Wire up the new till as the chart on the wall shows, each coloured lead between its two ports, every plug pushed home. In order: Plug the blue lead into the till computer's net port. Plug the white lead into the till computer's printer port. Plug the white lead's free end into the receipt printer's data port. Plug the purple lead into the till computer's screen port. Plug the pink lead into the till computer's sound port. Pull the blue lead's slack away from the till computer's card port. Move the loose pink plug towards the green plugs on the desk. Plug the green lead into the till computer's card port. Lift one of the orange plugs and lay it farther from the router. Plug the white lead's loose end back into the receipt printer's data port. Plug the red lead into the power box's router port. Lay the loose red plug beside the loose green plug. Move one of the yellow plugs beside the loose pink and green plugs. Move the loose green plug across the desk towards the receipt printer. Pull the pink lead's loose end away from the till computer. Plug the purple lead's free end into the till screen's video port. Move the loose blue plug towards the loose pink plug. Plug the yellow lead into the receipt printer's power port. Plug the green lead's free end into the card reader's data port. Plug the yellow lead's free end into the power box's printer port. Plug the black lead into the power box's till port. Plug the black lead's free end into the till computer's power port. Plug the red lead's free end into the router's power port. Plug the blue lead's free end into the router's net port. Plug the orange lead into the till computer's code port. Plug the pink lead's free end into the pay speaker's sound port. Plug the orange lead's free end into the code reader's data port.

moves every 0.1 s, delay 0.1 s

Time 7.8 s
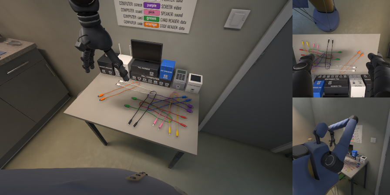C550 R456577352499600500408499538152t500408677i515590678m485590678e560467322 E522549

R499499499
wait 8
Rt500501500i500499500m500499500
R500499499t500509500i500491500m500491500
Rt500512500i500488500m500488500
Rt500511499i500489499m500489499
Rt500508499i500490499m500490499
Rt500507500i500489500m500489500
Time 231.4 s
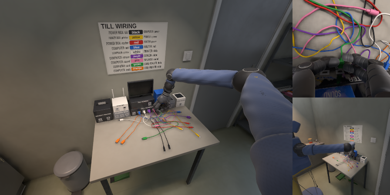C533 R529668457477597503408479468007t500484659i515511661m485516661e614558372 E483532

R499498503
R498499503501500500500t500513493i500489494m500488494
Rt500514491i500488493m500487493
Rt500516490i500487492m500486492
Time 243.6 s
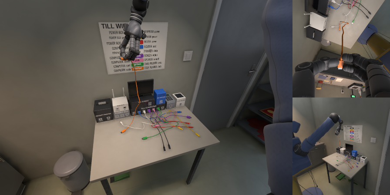C533 R471537409467591476559500419006t500483659i515510661m485514662e581466348 E483532

R497461492499500501500e484476480
R496461493499500501500
R496462495499500501500
R496466495
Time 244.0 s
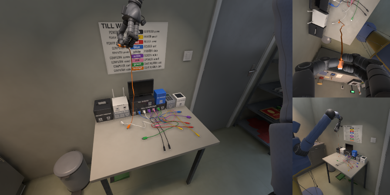C533 R470521407466591475559500419006t500483659i515510661m485515662e574456340 E483532

R497472495499500501500
R498481495e490487487
R499488497e493490490
Re495495496
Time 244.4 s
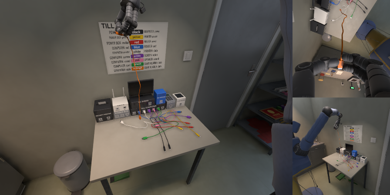C533 R470511405465590474559500420006t500483659i515510661m485515662e570450334 E483532

hold
hold
hold
hold
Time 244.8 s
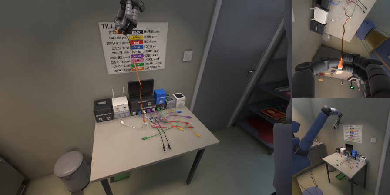C533 R470510406465590474559500420006t500483659i515510661m485515662e570450334 E483532

hold
hold
hold
hold
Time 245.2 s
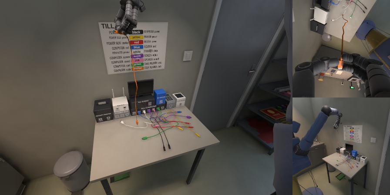C533 R470510405465590474559500420006t500483659i515510661m485515662e570450334 E483532

hold
hold
hold
hold
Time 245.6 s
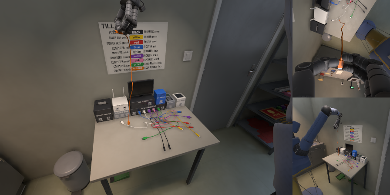C533 R470510405465590474559500420006t500483659i515510661m485515662e570450334 E483532

hold
hold
hold
hold
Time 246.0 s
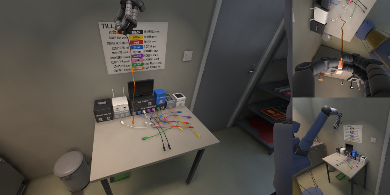C533 R470510405465590474559500420006t500483659i515510661m485515662e570450334 E483532

hold
hold
hold
hold
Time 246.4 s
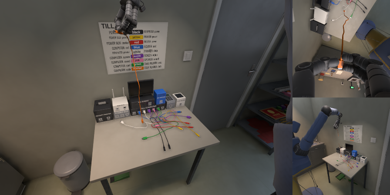C533 R470510405465590474559500420006t500483659i515510661m485515662e570450334 E483532

hold
hold
hold
hold
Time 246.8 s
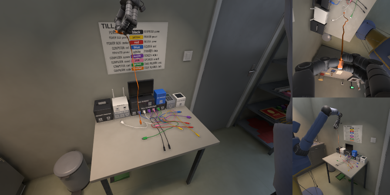C533 R470510405465590474559500420006t500483659i515510661m485515662e570450334 E483532

hold
hold
hold
hold
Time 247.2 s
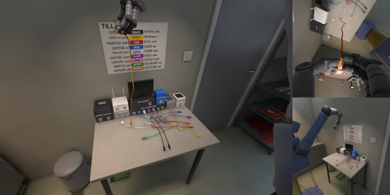C533 R470510405465590474559500420006t500483659i515510661m485515662e570450334 E483532

hold
hold
hold
hold
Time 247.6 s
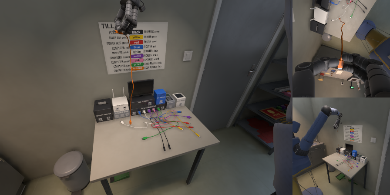C533 R470510405465590474559500420006t500483659i515510661m485515662e570450334 E483532

hold
hold
hold
R497498495
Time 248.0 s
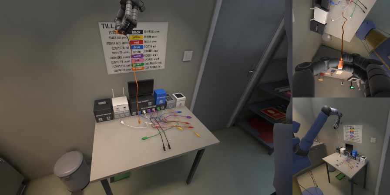C533 R470510405465590474559500420006t500483659i515510661m485515662e570450334 E483532

R493498491
R488499485
R483499480501501499500
R479499476
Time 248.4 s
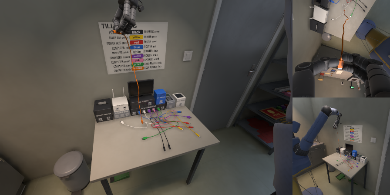C533 R466510402465590474559500419006t500483659i515510661m485515662e571451335 E483532

R476498473501502500500
R476499472
R476499473500501500500
R476498473500501499500
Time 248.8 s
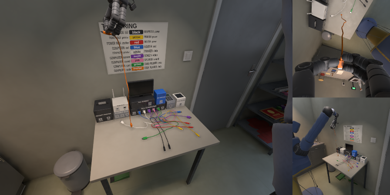C533 R457510391465590476557500418006t500483659i515510661m485515662e573454337 E483532

R475499472500502499500
R475499471
R476499472500501500500
R476498473500501500500
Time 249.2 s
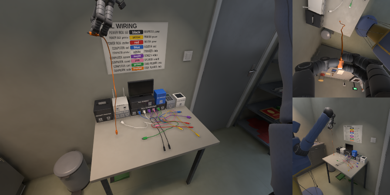C533 R447510381466591477556500417006t500483659i515510661m485515662e571455340 E483532

R476498472500502500500
R475499472
R476500473501501500500
R478503474501501500500
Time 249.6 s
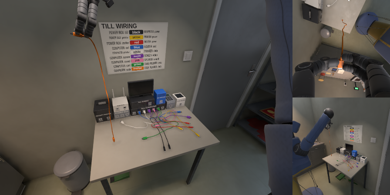C533 R437510370466591478554500416006t500483659i515510661m485515662e567457342 E483532

R482506477500501500500
R488514481
R494521486e505513512
R502526491
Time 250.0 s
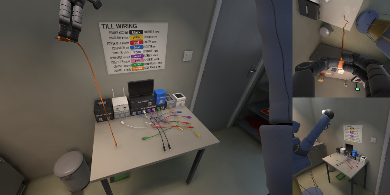C533 R430515362466592479553500415006t500483659i515510661m485515662e567460345 E483532

R510526494500500500500
R516525497
R521524499
R524523500500500499500
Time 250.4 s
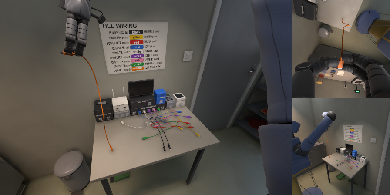C533 R435526360466592479553500415006t500483659i515510661m485515662e575466350 E483532

R526521501
R526520501501500499500
R526520501
R526521500e525511501
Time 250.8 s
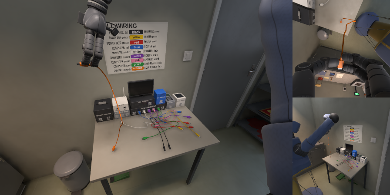C533 R446536361466592480552501415006t500483659i515510661m485515662e585472352 E483532

R526521501500500499500
R526520501
R526521501501500499500
R526521501
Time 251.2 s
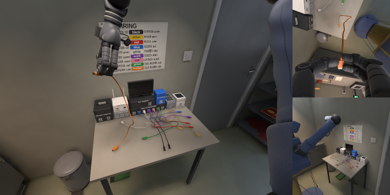C533 R457545362467592480552501415006t500483659i515510661m485515662e596477352 E483532

R526520501500500498500
R525520501500500498500e522511498
R525521501e523511497
R526521502501500499500
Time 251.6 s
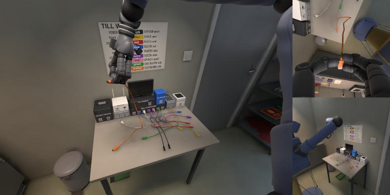C533 R468555363468593481552500415006t500483659i515510661m485515662e606482351 E483532

R526521502
R526521502
R525521502500500498500
R525521502
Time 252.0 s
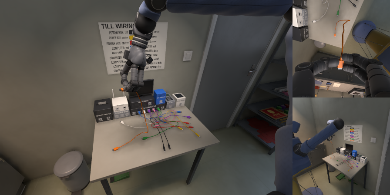C533 R480564365468593481552501415006t500483659i515510661m485514662e615489350 E483532

R525521502501500499500e522513494
R526521502501500499500
R525519502
R522518502501500499500
